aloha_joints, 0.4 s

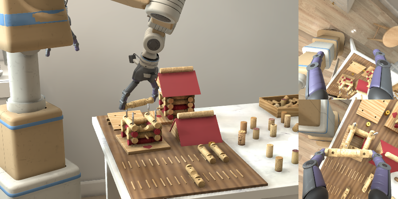R joints 67 55 -96 113 -54 -8 139, 295 -231 178, -1 37 -93, 100 3 0, 113, tips 0 -64 147, 0 65 147. L joints 107 46 -123 127 -66 -3 -3, 299 301 270, 0 0 -100, 98 17 0, 126, tips 0 75 146, 0 -74 147. Torso joints 645. Base. Camera -611 -1517 658, 57 77 -29, 80 -60 -1
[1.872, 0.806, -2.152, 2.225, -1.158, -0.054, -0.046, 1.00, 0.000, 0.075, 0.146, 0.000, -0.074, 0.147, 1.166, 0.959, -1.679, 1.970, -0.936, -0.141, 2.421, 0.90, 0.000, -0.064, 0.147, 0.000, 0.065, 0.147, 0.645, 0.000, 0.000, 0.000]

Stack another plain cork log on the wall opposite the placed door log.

[1.871, 0.806, -2.152, 2.226, -1.157, -0.055, -0.046, 1.00, 0.000, 0.075, 0.146, 0.000, -0.074, 0.147, 1.162, 0.776, -1.606, 1.940, -0.972, -0.300, 2.837, 0.78, 0.000, -0.028, 0.147, 0.000, 0.009, 0.143, 0.645, 0.000, 0.000, 0.000]
